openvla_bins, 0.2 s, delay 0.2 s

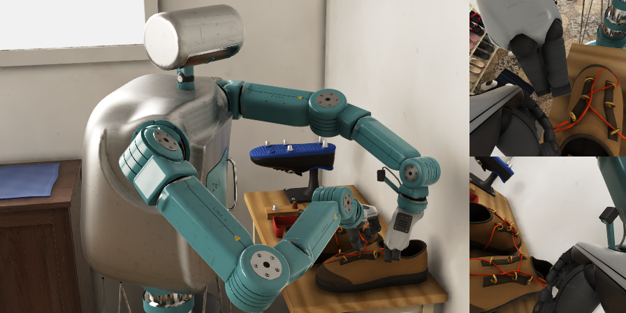R 303 202 1484, 26 84 48, 62 -52 59, 4, tips 18 33 106, 18 61 108, 6 43 74. L 373 227 1521, 12 61 78, 40 -75 53, 0, tips 18 -39 107, 19 -51 109, 7 -45 63. Base. Camera 817, -2 -95 -32

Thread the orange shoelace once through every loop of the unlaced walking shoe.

129 131 129 120 133 109 11 128 128 128 128 128 128 128 128 128 126 132 130 128 124 129 0 128 128 128 128 128 128 128 128 128 128 128 128
